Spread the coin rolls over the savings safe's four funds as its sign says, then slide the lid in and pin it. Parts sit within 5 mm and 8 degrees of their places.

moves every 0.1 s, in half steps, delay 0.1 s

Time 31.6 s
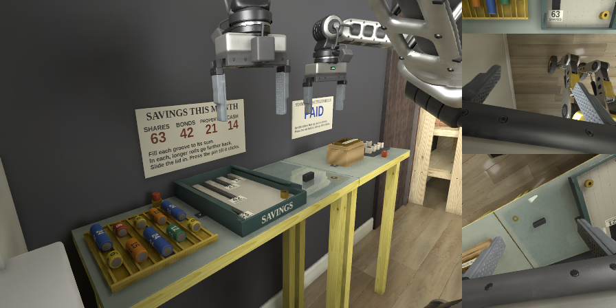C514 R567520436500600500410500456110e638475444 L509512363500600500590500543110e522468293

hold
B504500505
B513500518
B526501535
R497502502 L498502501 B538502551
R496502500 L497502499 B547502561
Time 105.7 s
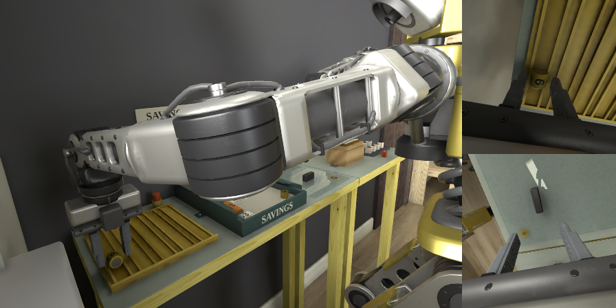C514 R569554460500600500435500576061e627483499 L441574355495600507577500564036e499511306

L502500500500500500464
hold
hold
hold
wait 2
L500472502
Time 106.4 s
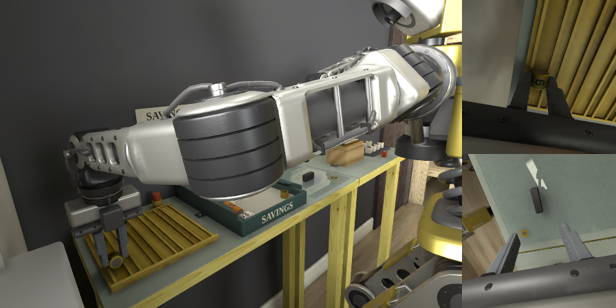C514 R569554460500600500435500576061e627483499 L441574355495600506577500564024e499511305

L501444506
L512424524
L525424546
L540448569
L550480585e479508534
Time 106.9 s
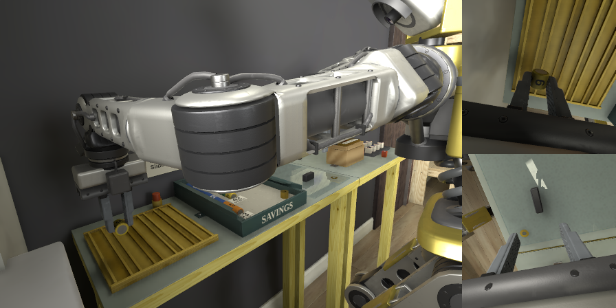C514 R569554460500600500435500576061e627483499 L447558367494600506577500564024e498509307

L555498594500502498500
L555500596
L555502596
L555502596
L555502596
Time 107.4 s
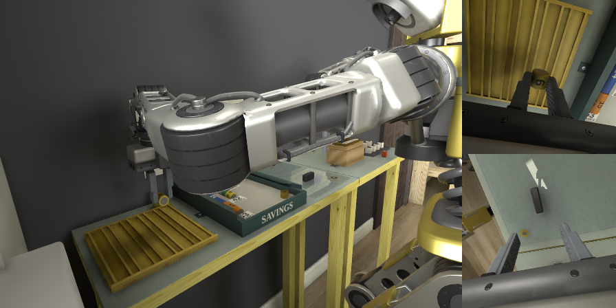C514 R569554460500600500435500576061e627483499 L460558390495600506578500563024e492515321

L555500596
L555500594
L553500595
L555502594
L555502594
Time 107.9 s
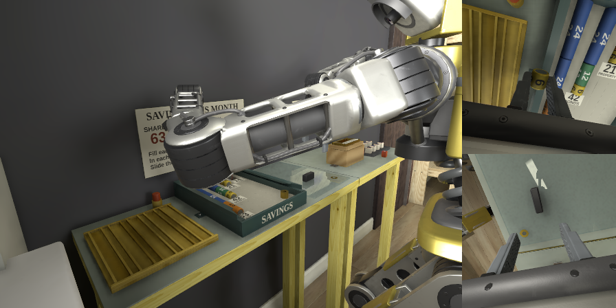C514 R569554460500600500435500576061e627483499 L477558418495600506578500563024e488521342

L555502596500502500500
L555502596e507498595
L555500596e513496593
L553500595
L552504593
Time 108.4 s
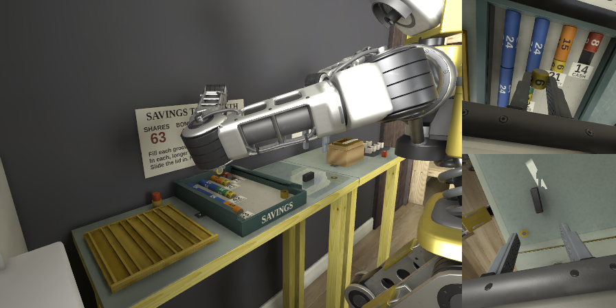C514 R569554460500600500435500576061e627483499 L490559441495600506578500563024e491522368

L551510589
L540526567
L524538542
L510528518
L503510505
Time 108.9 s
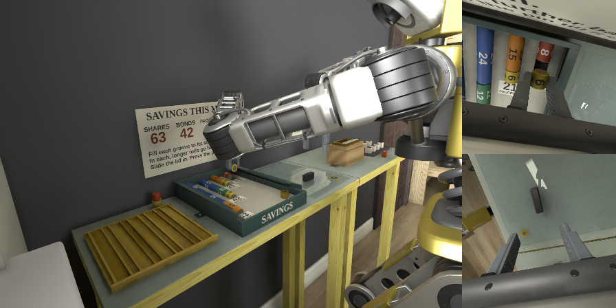C514 R569554460500600500435500576061e627483499 L499565456495600506578500563024e498524382

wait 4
L500500498
hold
hold
hold
L498512502
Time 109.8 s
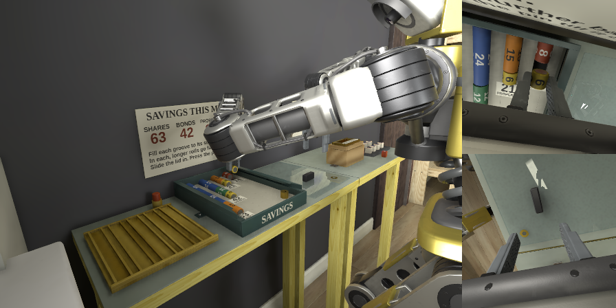C514 R569554460500600500435500576061e627483499 L499565456495600506578500563024e498524382

L495526507
L495530507
L497526505
L498524502
L500522500
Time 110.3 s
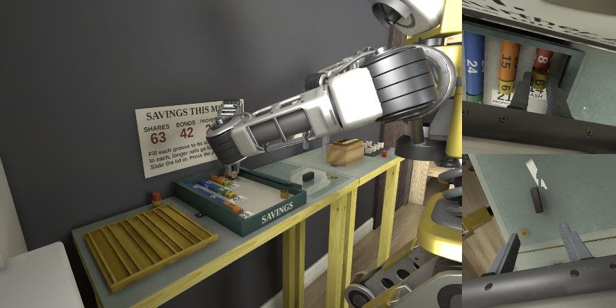C514 R569554460500600500435500576061e627483499 L498572458495600506578500563024e499527382

L500512500
hold
hold
L500500500500500498510
L500500500500500498506
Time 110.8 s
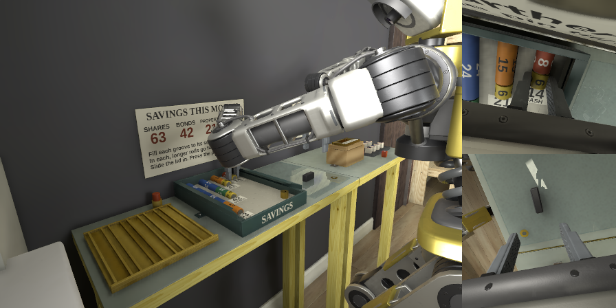C514 R569554460500600500435500576061e627483499 L498574458496600506578500562032e499528382

hold
hold
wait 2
R492516494 L500476500
R483532488 L496452499
R478540483 L478438486500500502500
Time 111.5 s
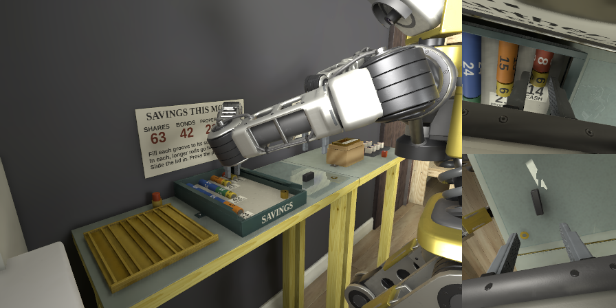C514 R567558458500600500435500576061e624485499 L498568458496600506578500562030e499525383

R479540482 L458440471503500503500e473466471
R480536484 L434460456
R483530488 L422486448505500503503
R490520492 L418500445505500505500
L417502443505500505500
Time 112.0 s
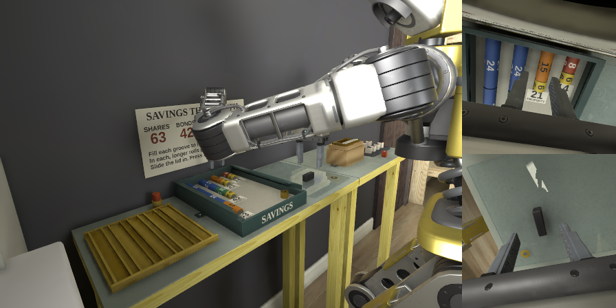C514 R562566455500600500435500576061e616489498 L478560445492599510578500562033e492521370

L417500443505500505500
L415500444
L415500444503500503500
L418502445505500505503
L418502445506500507500
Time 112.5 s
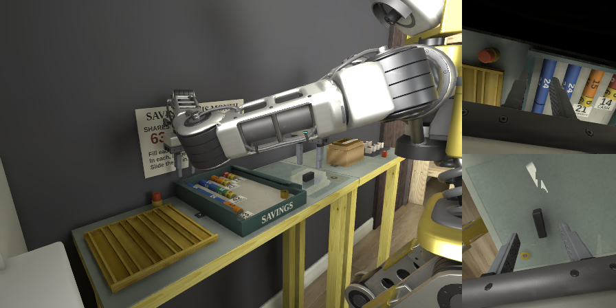C514 R562566455500600500435500576061e616489498 L458560431489598514578500562035e488520356

L420502447505500505500
L434508456505500503500
L452514468e498494482
L476512483500498502500
hold
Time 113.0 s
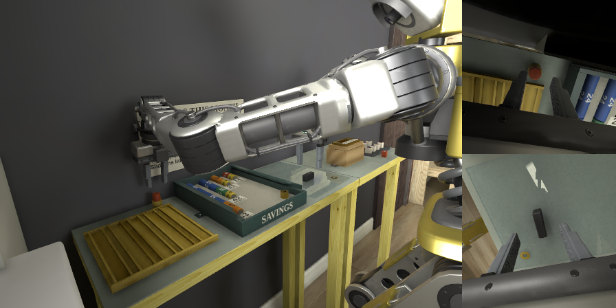C514 R562566455500600500435500576061e616489498 L443563421486598517578500563036e487519350

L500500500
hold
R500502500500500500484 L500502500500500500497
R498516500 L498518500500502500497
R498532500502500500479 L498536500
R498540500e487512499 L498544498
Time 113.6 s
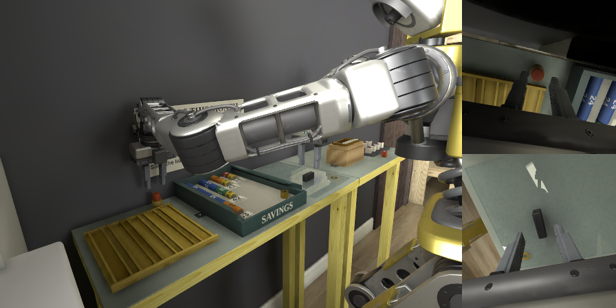C514 R562569455500600500435500576035e615491498 L443565421486598517578500562033e488520350

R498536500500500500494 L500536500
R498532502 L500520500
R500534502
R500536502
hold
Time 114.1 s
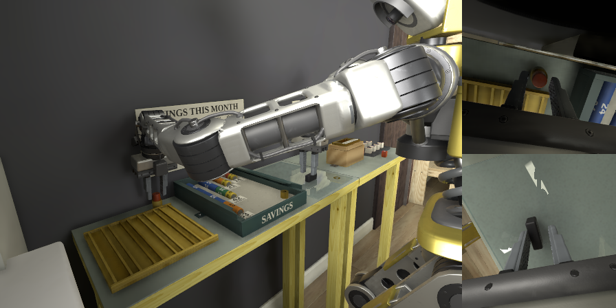C514 R562573455500600500435500576029e614492498 L443571420486598517578500562033e488522350

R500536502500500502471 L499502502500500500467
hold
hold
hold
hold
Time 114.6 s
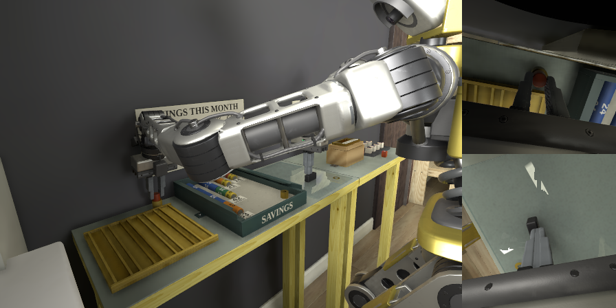C514 R562573455499600500435499576000e614492498 L443571420486597517578500562019e488522350

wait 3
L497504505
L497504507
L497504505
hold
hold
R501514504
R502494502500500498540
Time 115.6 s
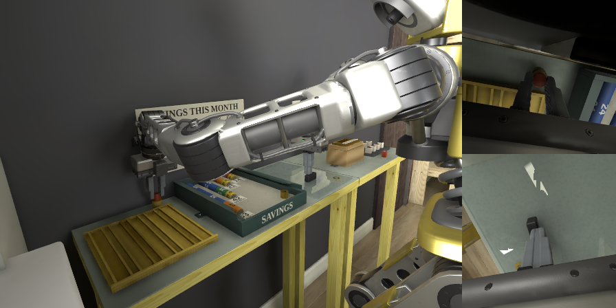C514 R562573455500600500435500576000e614492498 L443571421486598517578500562019e488522350

R508484498500500500540
R509478494500500502538
R507488496
R502496500
hold
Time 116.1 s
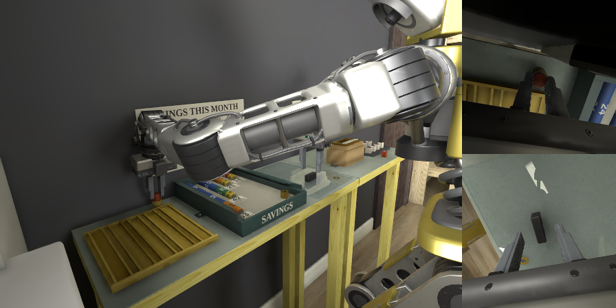C514 R564570454500600500435499576048e616490498 L443571421487598517578500562019e488522350

hold
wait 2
R498512500
R498524500
R500528502
R500528502500498498500
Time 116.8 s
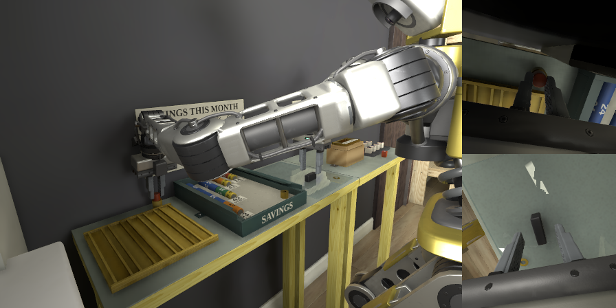C514 R564573454500600500435500576048e615492498 L443571421487598517578500562019e488522350

R498526500
R500524500
R500514502
hold
hold
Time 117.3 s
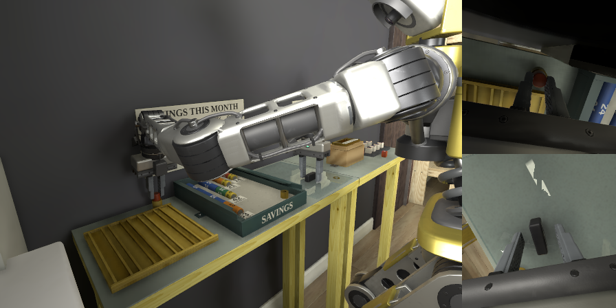C514 R564578454501600500434500575048e614495498 L443571421486598517578500562019e488522350

R500502500500500500460
R500502500500500500460
R500500500500500500473
R498500500
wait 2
R498474500 L497482503
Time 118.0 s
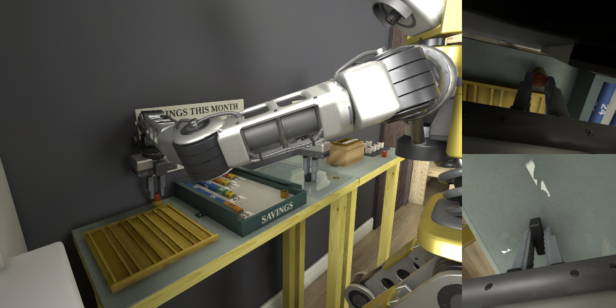C514 R564578454500600500434500575016e614495498 L443571421486598517578500562019e488522350

R498444498e510464500 L499458504
R491418490500502502500e505452495 L510434506502502502500
R482412473500506502500e489448486 L525428509502506500500
R464438449500516500500 L545446510500516500500
R446470426502524500500 L563468514500526500500
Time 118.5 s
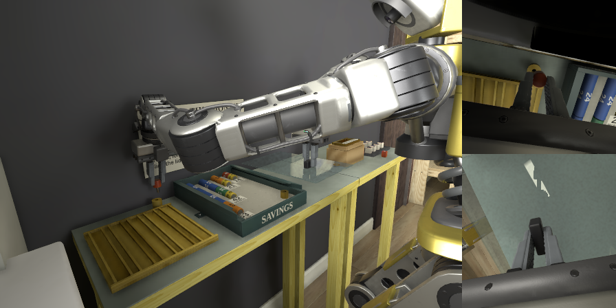C514 R560560449501600499439501579016e611485495 L448557423487597518582500557019e487518349

R439492413502526501500 L576486519500532498500
R439500412500526502500 L583494522500532498500
R439502412498526502500 L587494521500532500500
R439502412500526502500 L585494520500530500500
R439500412502526502500 L570496517500526498500
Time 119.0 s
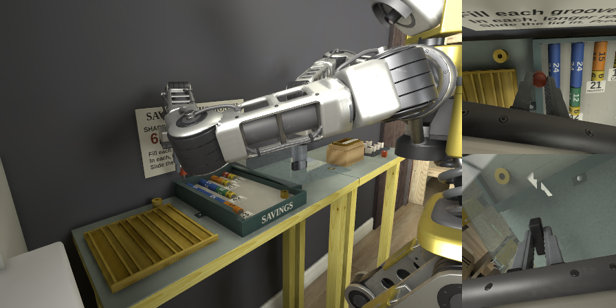C514 R543560425501600499461501592016e586485480 L469554428492597521595501532019e487519348

R441500415500526502500 L552498513500520498500e499496504
R448500428500522502500 L528498508
R461500445500516502500 L509498502502504500500
R479498470
R494498491500502502500 L500500500500500500500
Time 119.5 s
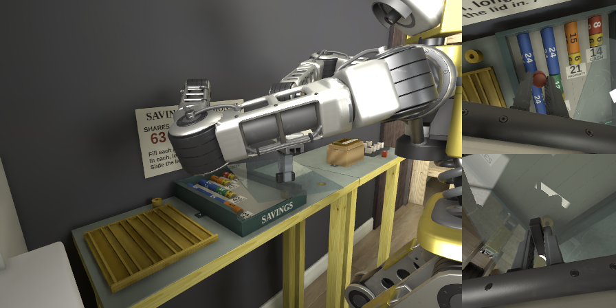C514 R532560408501600499477501597016e574487464 L477554429495597522597500522019e487519348

hold
hold
hold
hold
L502500498
R500498502504500501500 L503498497
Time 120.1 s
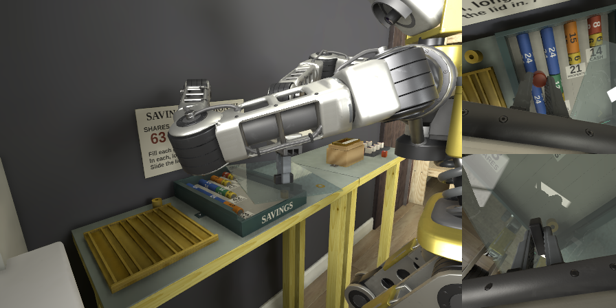C514 R532560408500600499477501597016e574487464 L477553429495597522597500523019e487519348

hold
R500498500
R500498500500500500500
hold
B498500503
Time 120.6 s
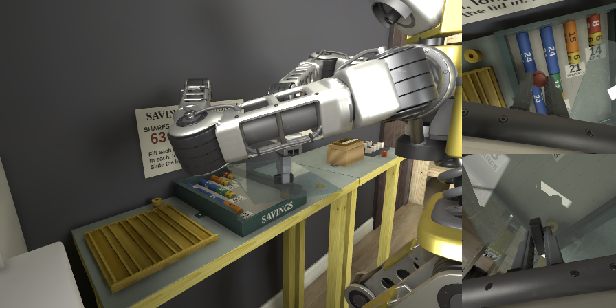C514 R532560408500600500477500597016e574487464 L477553429495597522597500523019e487519348

B492500513
B484500528
L499498496 B476499544
R499498496 B469498556
L501500496 B464498565
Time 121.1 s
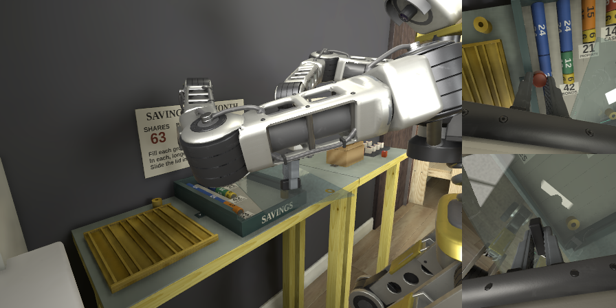C514 R536561392500600499466501594016e571487453 L479553407492598521594500534019e499519327

B462498570
B462498571
B463497568
B467498561
B473498551
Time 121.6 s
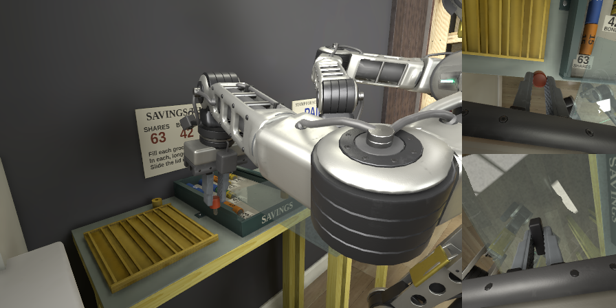C514 R552560359500600500442500581016e569487429 L494553358487597518581500558019e532519289

L498500502 B480499538
B488500522
L499500504
R499498504
hold
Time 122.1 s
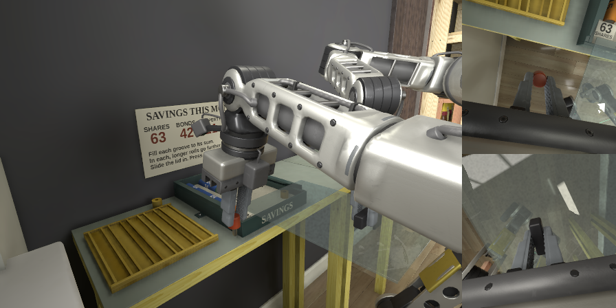C514 R556561354500600499437501578016e570487423 L498553349486598517578500563019e543519280

hold
hold
hold
hold
R503514505
R506532508500498500500
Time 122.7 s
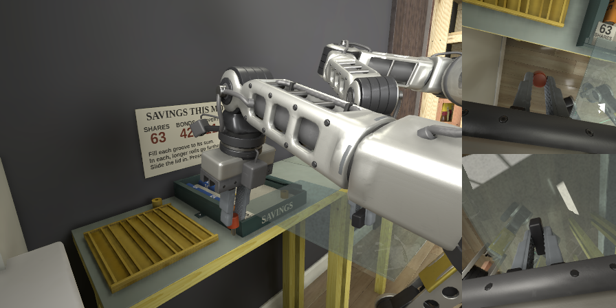C514 R556561354500600499437500578016e570488423 L498553349486597517578500563019e543519280

R504536509
R498526508
R489514514
R483504521
R480500524
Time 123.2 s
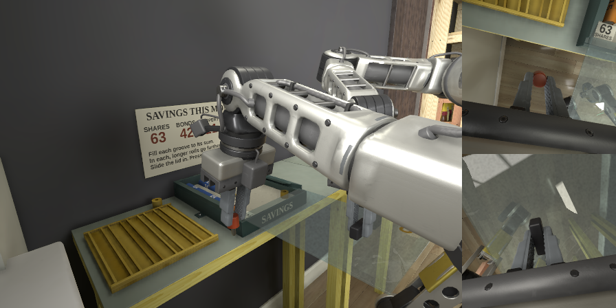C514 R555568358500600500437500577016e569491425 L498553349486597517578500563019e543519280

R480500524
R480500524
R483498521
R489498514
hold
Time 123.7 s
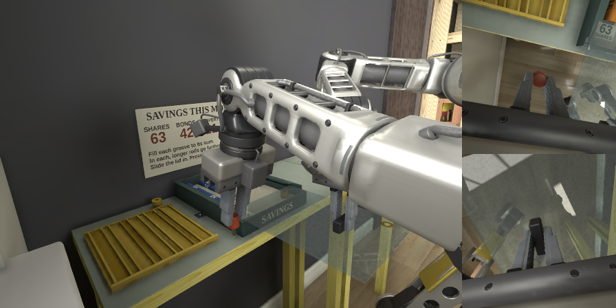C514 R550568363500600500437500577016e570491430 L498553349486597517578500563019e543519280

hold
hold
R483498519
R464498541
R452500559
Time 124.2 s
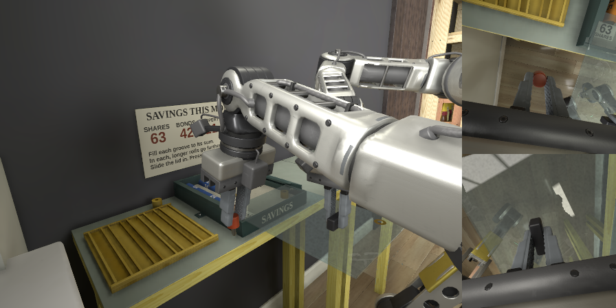C514 R545568369501600499436501577016e570492433 L498553349486597517578500563019e543519280

R448500564
R446498566
R444500565
R446500568
R446500568
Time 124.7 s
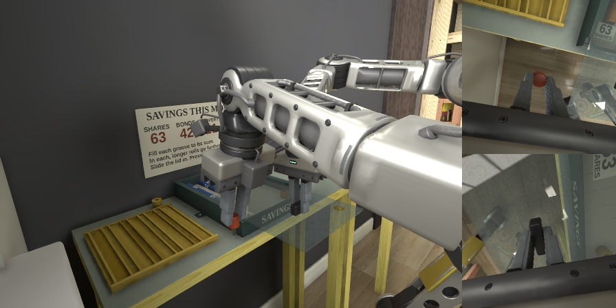C514 R532568385500600500437500577016e573494442 L498553349486597517578500563019e543519280

R446500568
R446502566
R446502566
R447502564
R452502559
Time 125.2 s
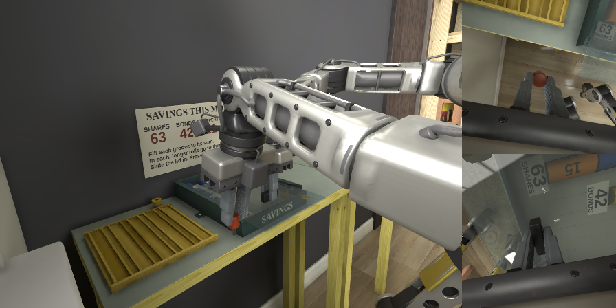C514 R517568405500600500437500577016e574497446 L498553349486597517578500563019e543519280

R460502548
R472502535
R483502521
R488502516
R489502514
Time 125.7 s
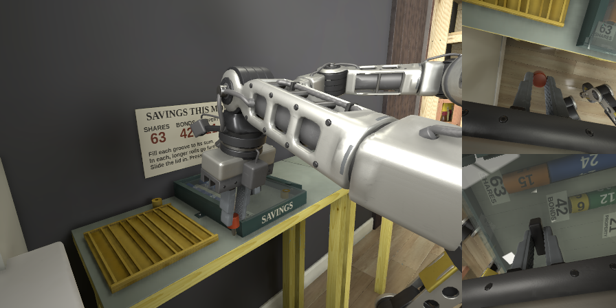C514 R510568412500600500437500577016e573499445 L498553349486597517578500563019e543519280

R492502508
hold
hold
R500498500500500500500
hold
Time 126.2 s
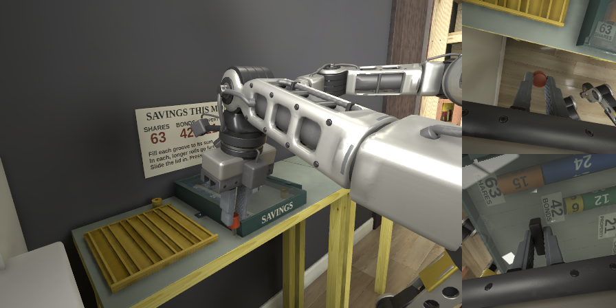C514 R510568412500600500437500577016e573499444 L498553349486597517578500563019e543519280

hold
hold
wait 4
R500498500500500500514
R500500500
hold
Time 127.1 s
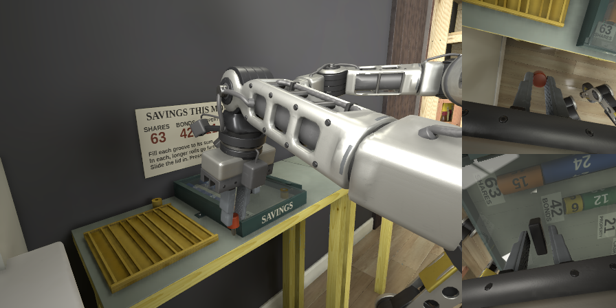C514 R510568413500600500437500577030e573499445 L498553349486597517578500563019e543519280

hold
hold
R498474502498500500500 L512500521
R501446506 L523498544
R523428516 L536498568
R552430524 L543498582
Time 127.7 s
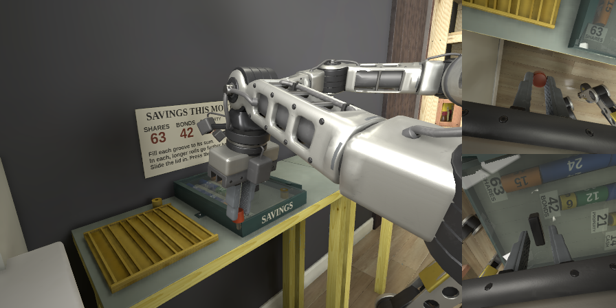C514 R513557414500600499436501577030e575494448 L503553360486598517578500563019e541520286

R578448534 L546498588
R595472540 L548498589
R603486544 L548498589
R604490546 L548498589
R605492544 L546498588
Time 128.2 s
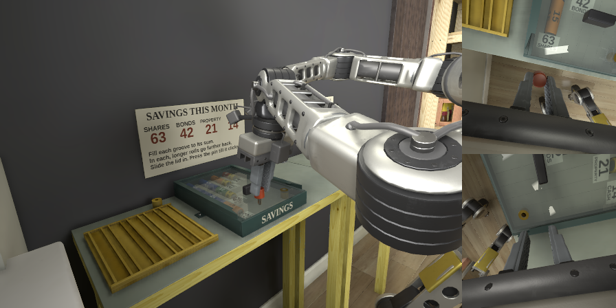C514 R539550426499600499437500577030e592486470 L516553384486598517578500563019e537522304

R605490544 L546498586e494492579
R605490544e590490557 L546498586500498500500
R605490544 L548500589
R603490544 L546502588
R605492544 L543508582
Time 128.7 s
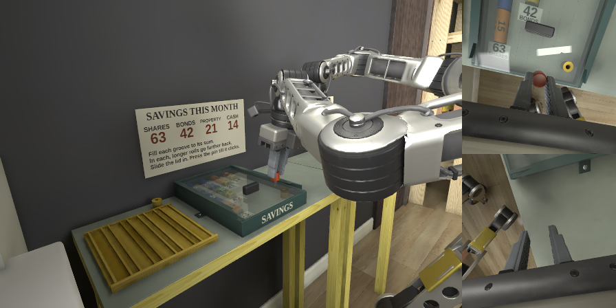C514 R566547437499600499437500577030e617485485 L528553407486598517577500564019e537520326

R605490544 L533522561
R601490543 L522530540
R586492536 L510522519
R567494530 L503508505
R539496517
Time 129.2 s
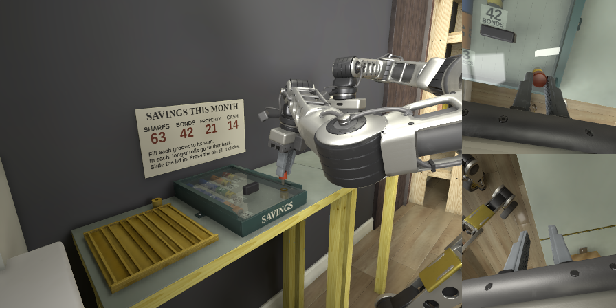C514 R589544447500600499437501577030e645493491 L533558415486597517577500563019e540522335

hold
hold
hold
L502514498498500498500
L505526497
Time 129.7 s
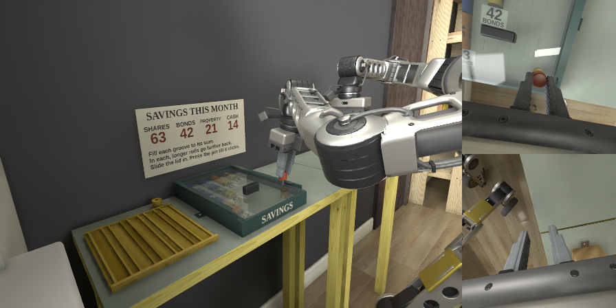C514 R589544447500600499437501577030e647494491 L533559414486598517577500563019e540522335

L505528497
L502522498
L500520498
L500522498
L500520498
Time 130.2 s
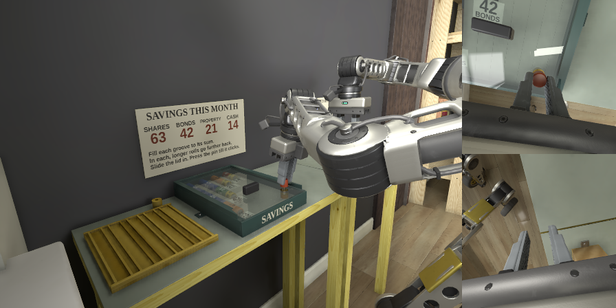C514 R589544447500600499437501577030e647494491 L533564414486598517577500563019e541525334

hold
hold
L500518500
L500524500
L500528500
L498534498
